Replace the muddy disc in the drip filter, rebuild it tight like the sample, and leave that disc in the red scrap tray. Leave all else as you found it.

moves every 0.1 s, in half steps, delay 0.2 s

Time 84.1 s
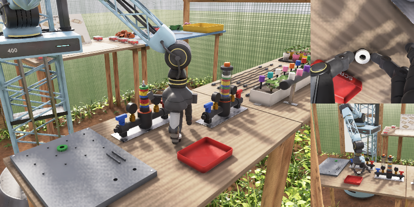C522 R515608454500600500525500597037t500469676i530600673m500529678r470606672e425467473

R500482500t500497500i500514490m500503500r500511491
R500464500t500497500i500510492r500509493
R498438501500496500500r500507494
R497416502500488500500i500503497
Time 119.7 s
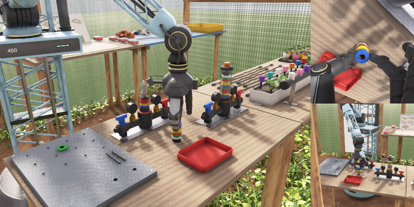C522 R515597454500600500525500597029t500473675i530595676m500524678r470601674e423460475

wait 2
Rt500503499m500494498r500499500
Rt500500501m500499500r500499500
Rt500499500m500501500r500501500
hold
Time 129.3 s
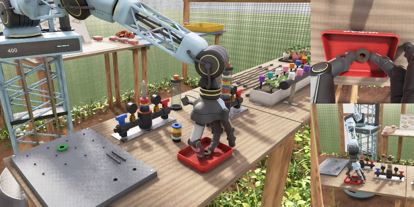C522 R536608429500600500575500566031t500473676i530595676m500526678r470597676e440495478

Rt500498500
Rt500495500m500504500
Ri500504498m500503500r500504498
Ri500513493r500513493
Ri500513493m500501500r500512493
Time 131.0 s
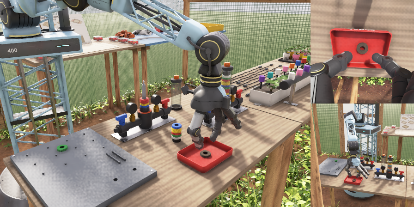C522 R536599429500600500575500566044t500466676i530624657m500532678r470625657e439489478

Rt500450500m500549500
Rm500540496
hold
Rt500486495
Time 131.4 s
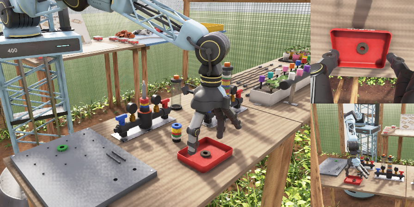C522 R536599429500600500575500566127t500426681i530624657m500576682r470625657e439489478

Rt500492497
Rt500495498m500501499
R490496499t500501499m500497499
R475490502t500506500m500494500
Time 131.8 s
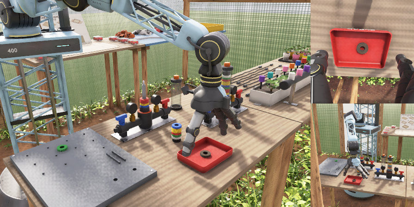C522 R536599429500600500575500566152t500409677i530624657m500590679r470625657e439489478

R450478504t500509500m500491500
R424470504502498499500t500510500m500490500e437412470
R406462506t500510499m500490499
R397462508t500508499m500490499
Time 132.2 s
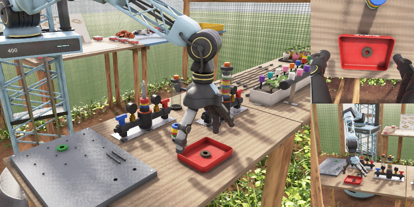C522 R528596429500600499575500566142t500416677i530624657m500581679r470625657e435481476

R397464510t500507500m500490500
R396466509501498502500t500506500m500490500
R395466507t500507500m500489500
R394468510t500507500m500489500
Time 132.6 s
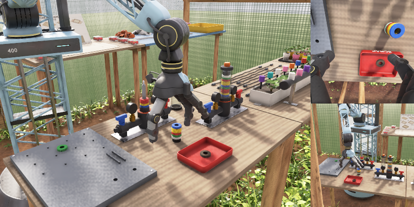C522 R509589431501600499575500567122t500425676i530624657m500570678r470625657e418459471

R394470510503498501500t500508499m500489500
R396470509t500508499m500489500
R396470509t500509500m500489498
R396472509t500509500m500489493
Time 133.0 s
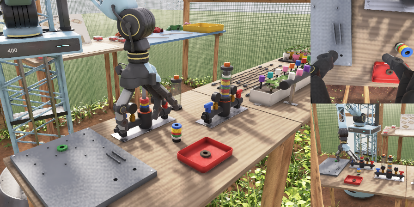C522 R483582433501600499573500568097t500434676i530624657m500555678r470625657e402442472

R393480508t500509500m500489488
R393490508501498502500t500509500m500489485
R393506508t500509499m500496492
R395522507t500510495m500496495e442482495
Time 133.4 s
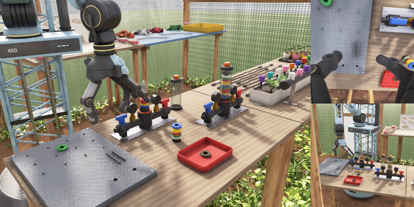C522 R460576434501600499573500568072t500444676i530624657m500539668r470625657e387429475

R397536508501498502500t500511490m500498498e448494491
R402546507t500511486e459500489
R415558508t500509489m500500499e475510483
R428570507t500504499i500498502m500497498r500498502e489522476
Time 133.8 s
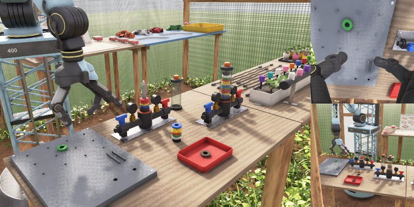C522 R437582436501600500572500569054t500457669i530624657m500534661r470625657e374424475

R444568506t500497503i500500499m500500499r500500501e500528474
R464550504t500499498i500500499e504522481
R481528503500498500500t500501496i500501499m500500501e505514490
R493510500t500501499i500499501m500497500r500499501
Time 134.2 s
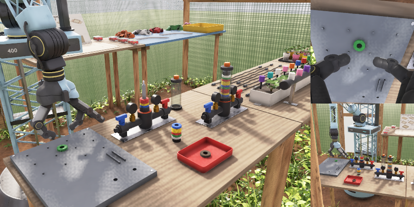C522 R422596437500600500572500569048t500462664i530623658m500532659r470625657e371428470

Rt500499500i500501500m500501501r500501499
Rt500501498m500501500
Rt500502497m500502500
Rr500502498
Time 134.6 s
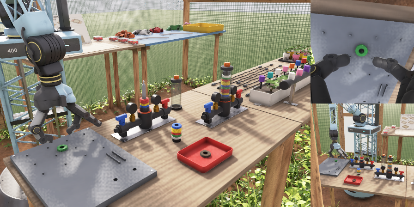C522 R421599437501600500571500570047t500462661i530625657m500532660r470623658e371429469

R500502500
R499516498
R499530498
R499538498r500503497
R498538501
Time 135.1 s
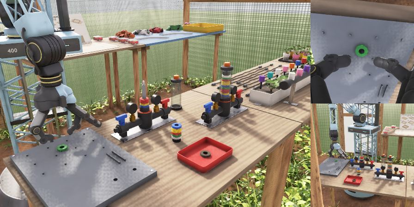C522 R421600437501600500571500570046t500465658i530625657m500533660r470623659e372430468

R498530501
R500520500
hold
hold
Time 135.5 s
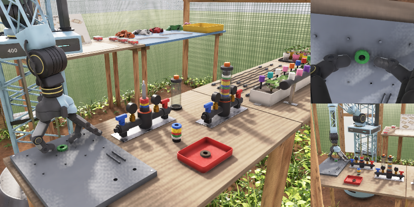C522 R420608437501600500571499570046t500465658i530625657m500533660r470623659e375436465

hold
R499500503
Rm500498500r500502498
Rt500503500m500495500
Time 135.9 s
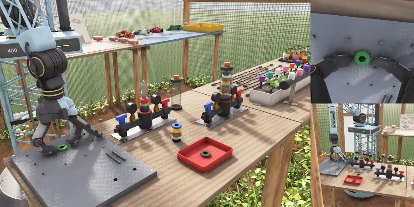C522 R420609437501600500571500570046t500465658i530625657m500533660r470622659e376436464

Rt500507500m500492500
Rt500510500m500490500
Rt500511500m500489500
Rt500510500m500495500
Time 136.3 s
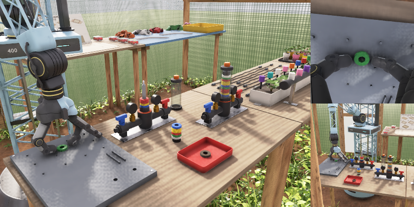C522 R420609437501600500571500570036t500468658i530625657m500528660r470621660e376436465

Rt500498500m500499500
Rt500499498i500498501m500494497r500502498
Rt500499497i500495504m500492496r500498501
Rt500500498i500495504m500496498r500497502
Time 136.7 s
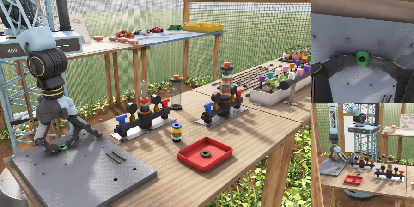C522 R420609437501600500571500570026t500474659i530625657m500523660r470621660e376436465

Rt500504499i500498502m500495499
R500496500t500505499m500495499r500501499
R497492499i500500499r500501499
R500486500t500506498i500499501m500492497r500501499
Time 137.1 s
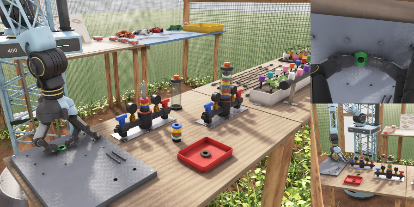C522 R420609437501600500571499570024t500473657i530616665m500520659r470614666e376436465

R500480500i500498501m500491496r500501499
R500472500t500507498m500490496r500501499
R504460502501494502500t500507497i500499500m500489495
R513438508501484502500t500508497i500501499m500488495r500502499
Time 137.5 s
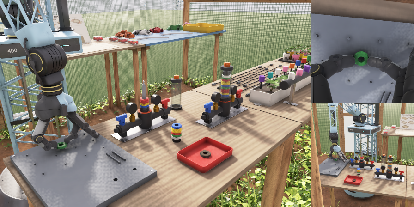C522 R420605437501600500571500570023t500473658i530611668m500520660r470610669e374434466

R522420515500472500500
R538414525500460500500t500509496i500503498m500486494r500501499
R551420534502450499500
R566434543503446501500i500502498m500486493r500497502
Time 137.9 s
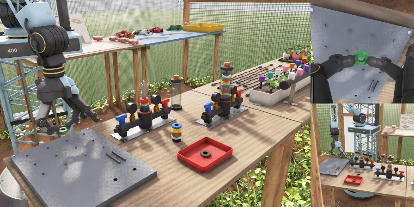C522 R424591440500600500559500580023t500474658i530606671m500520661r470610669e369426471

R572444548501446502500r500495503
R580456553500446500500
R581462554502446499500
R581464554502446499500i500505497r500497502
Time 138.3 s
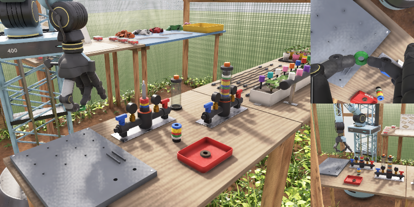C522 R438576449500600500523500597023t500474659i530603673m500520661r470606671e368420477

R584466555502446499500
R585468557500446500500
R584470555500446500500
R585472557502446499500r500501499
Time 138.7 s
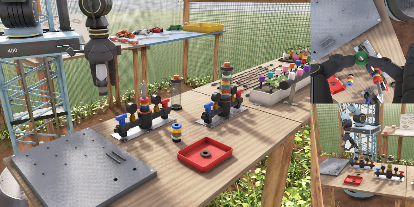C522 R457568462500600500481500598023t500474659i530606672m500520661r470603673e373420478

R585478557502448499500
R583484553500452500500
R577492552500458500500r500498501
R560496540502472499500
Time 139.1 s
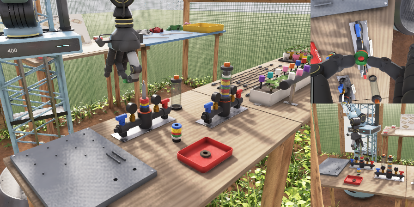C522 R475563474500600500444500583023t500474659i530607671m500520661r470603673e381423478

R538498525502484499500
R518498512r500497501
R505500504499498498500
hold
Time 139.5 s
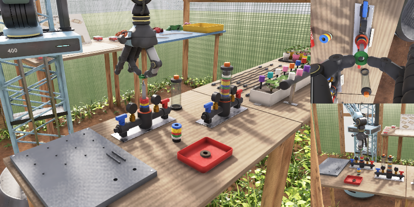C522 R486562482499600501429499570023t500474659i530607671m500520661r470601674e390428477

Rr500496501
R500500500
hold
hold
R500500500
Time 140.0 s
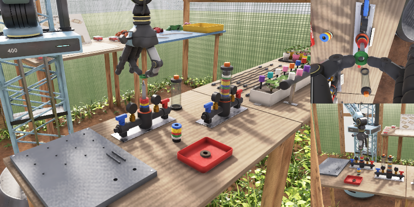C522 R487562482500600500428500570023t500474659i530607671m500520661r470595676e391428477

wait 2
R498512501
R496524501
R496530501
R498530501
R500526500
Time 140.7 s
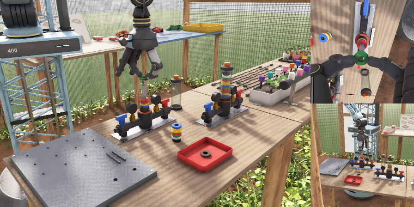C522 R486565482500600500428500570023t500474659i530607671m500520661r470595676e392429476

R500522500e507516488
R500530500
R500544500
R501548502
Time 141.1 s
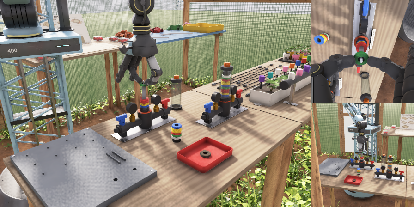C522 R486570482500600500428500570023t500474659i530607671m500520661r470595676e393432475

R500546500
R500534500
R500520500
R500508500
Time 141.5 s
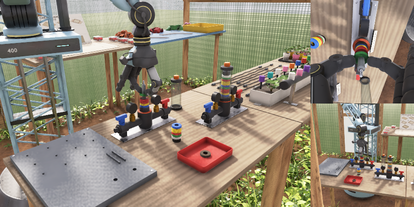C522 R486580482500600500428500570023t500474659i530607671m500520661r470595676e397437472

hold
hold
Rt500506499i500501499m500489497r500501500
Rt500492512i500505496m500505511r500509496
Rt500466521i500506496m500537521r500516491
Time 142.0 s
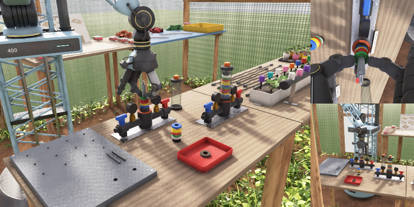C522 R486583482500600500428500570023t500474658i530607671m500520660r470595676e398438472

R500508500t500445518i500514489m500557518r500523485
Rt500445506i500513490m500555506r500519487
Rt500466498i500509493r500514490
Rt500485497m500516497
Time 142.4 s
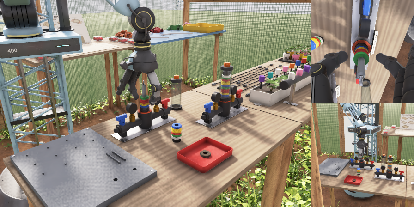C522 R486583482500600500428500570085t500445679i530611668m500553681r470611667e399439472

Rt500494498i500505496m500509498
Ri500505496
R500490500t500500498i500505495m500497499
R500472500t500504499m500491500
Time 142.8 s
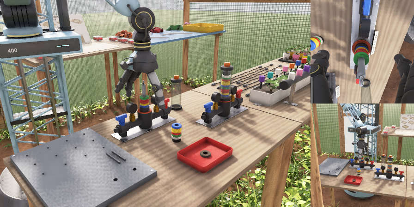C522 R486583482500600500428500570152t500412677i530619662m500588679r470625657e399439472

R500454500t500507499m500489500
R499440498t500509500m500490500
R500430500t500510500i500505495m500490500
R500428500t500508500m500490500
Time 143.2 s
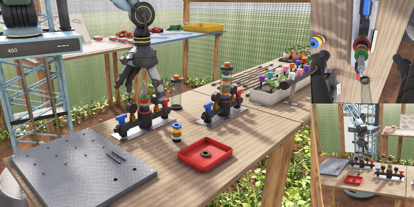C522 R486578482500600500428500570142t500415676i530619662m500581679r470625657e396436473

R505432497500502500500t500507500m500490500
R511440491500506500500t500506500m500489500
R526454474501516502500t500507499m500489499
R548476452501532502500t500508499m500489499
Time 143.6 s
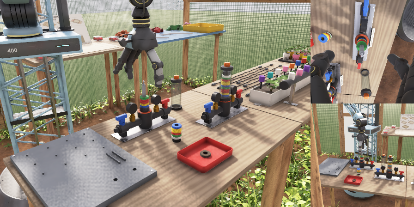C522 R487562482500600500429500570119t500425676i530619662m500568678r470625657e391428477

R567498435500544500500t500508500m500489500
R575508429500552500500t500508500m500489501e556546487
R572522431499558498500t500509500m500489500e560552489
R564544437497558499500t500509500m500489500e562554493
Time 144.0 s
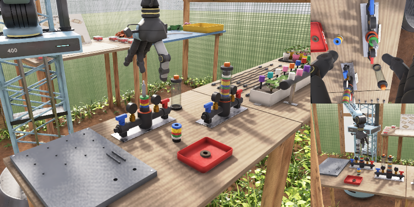C522 R496556472500600501446499584097t500434676i530619662m500554678r470625657e395430477

R550566453497558499500t500510500m500489500
R537588466497558499500t500509500m500489500
R524600475497554499500t500509500m500495500
R518604483497546499500t500510500m500495500
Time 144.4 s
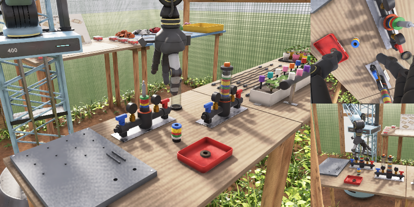C522 R510565459499600501487499599074t500443676i530619662m500541678r470625657e409443475

R512596490498532497500t500511500
R506586494498518497500t500512500m500498500
R501566497499508498500t500501500m500497500
R500546500t500504499i500504497m500492498r500498501
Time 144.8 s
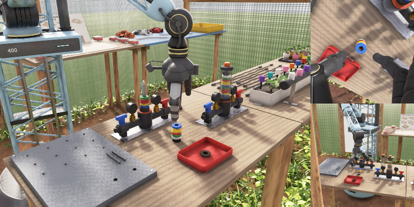C522 R515584455499600501519499598058t500453676i530619662m500534678r470625657e419455474

R499526503t500503500i500505495m500501500r500500499
R498510501t500505500m500503500r500501499
Rt500501500i500503497m500503501
Rt500504499i500499501m500493499r500498502
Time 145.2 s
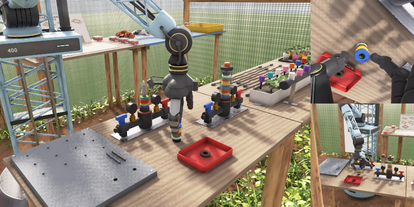C522 R515597455500600501525499597046t500459676i530621661m500529677r470623659e422461473

Rt500502500i500501499m500501500r500500501
Rt500505500m500499500
Rt500507500m500497500
Rt500510500m500496500
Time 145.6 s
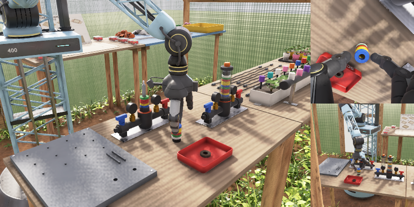C522 R515598455500600501525500597042t500464676i530623658m500529677r470624658e422461473

Rt500505500m500496500
Rt500505500m500496500
hold
Ri500499501m500497499
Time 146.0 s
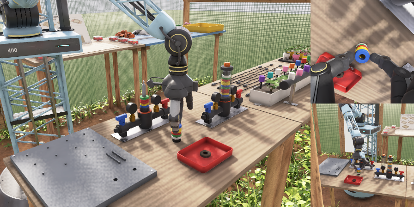C522 R515597455500600500525500597032t500472676i530625657m500527678r470624658e422461473

Rt500505498i500496504m500492497r500497502
Rt500508497i500493506m500488496r500493506
Ri500492506r500490508
Rt500508498i500492506m500488497r500493506
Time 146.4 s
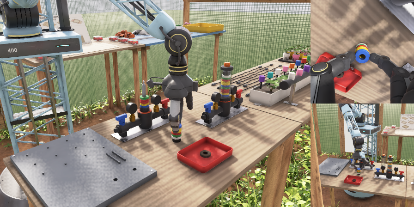C522 R515597455500600500525500597029t500473676i530624658m500525677r470623659e422461473

Ri500492506r500494504
R500490500i500492505
R500474500i500492505r500496503
R497448502500494500500i500492505m500488496r500494503
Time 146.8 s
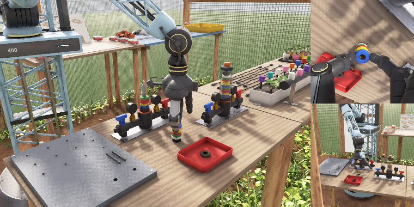C522 R515598455500600500525500597027t500474675i530614665m500525677r470610669e422461473

R493422507500484500500i500492505r500496503
R489404509500472500500i500492505
R486398512500460500500i500491504r500498501e455448501
R480400518501454502500i500494503r500502499
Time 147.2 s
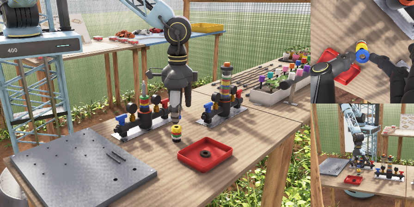C522 R514587455500600500519500598027t500474675i530604672m500525678r470605672e419454474

R478402521501452502500
R470420531501450502500
R457450540501450502500
R441478553501450502500
